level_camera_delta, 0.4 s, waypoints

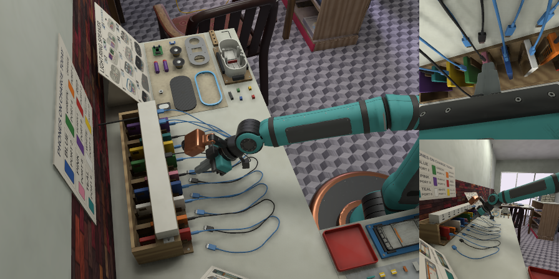R -61 1031 634, -71 70 -8, 11 0 -99, 0. Camera 1964, -2 81 59, 100 3 0

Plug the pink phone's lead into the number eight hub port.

R493555501500500500500
